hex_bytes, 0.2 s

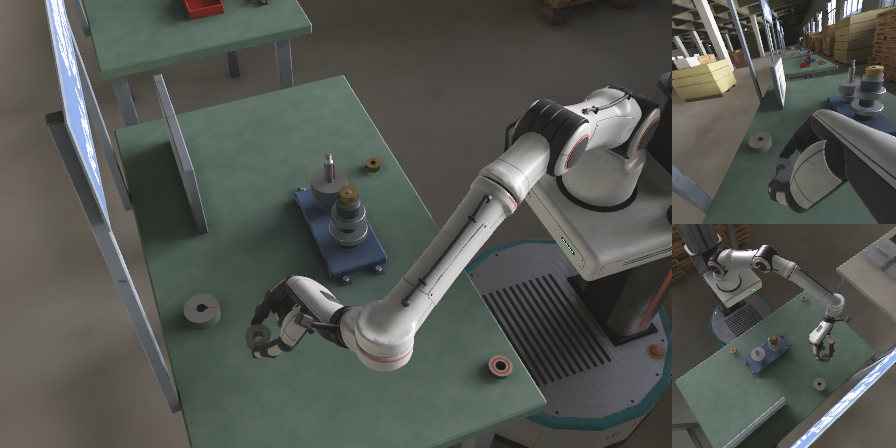R -151 1050 656, -70 71 -8, -12 0 99, 25, tips 21 33 176, 21 94 178, 10 64 89, -14 61 80, -31 60 72. Base. Camera 1111, -1 76 66, 100 2 0

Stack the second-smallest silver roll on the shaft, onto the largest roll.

8AC8B36D18EF7F570CEE87FF80D7FA8007F47FA800800800800800800800800800800800800
